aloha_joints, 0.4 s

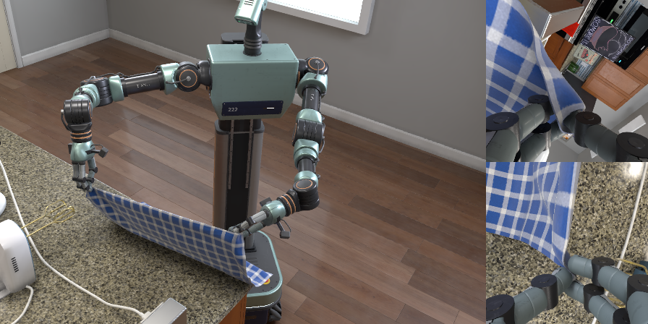R joints 18 82 92 83 -94 28, 475 -574 1118, 24 2 -97, 87 -44 21, 0, tips 0 -4 144, 12 9 145, -12 4 148. L joints 68 -17 25 68 -54 133, 760 -162 1149, 37 -91 -18, 52 4 85, 0, tips 0 4 145, 12 -5 148, -12 -4 147. Torso joints 739. Camera 1742 -362 2061, -81 17 -56, 17 98 6
[1.191, -0.302, 0.434, 1.183, -0.942, 2.316, 0.00, 0.000, 0.004, 0.145, 0.012, -0.005, 0.148, -0.012, -0.004, 0.147, 0.306, 1.435, 1.597, 1.457, -1.632, 0.484, 0.00, 0.000, -0.004, 0.144, 0.012, 0.009, 0.145, -0.012, 0.004, 0.148, 0.739]

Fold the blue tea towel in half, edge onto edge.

[1.154, -0.304, 0.339, 1.272, -0.870, 2.120, 0.00, 0.000, -0.009, 0.139, 0.012, 0.008, 0.142, -0.012, 0.007, 0.142, 0.196, 1.454, 1.627, 1.448, -1.577, 0.524, 0.00, 0.000, 0.005, 0.140, 0.012, 0.006, 0.144, -0.012, -0.007, 0.142, 0.739]
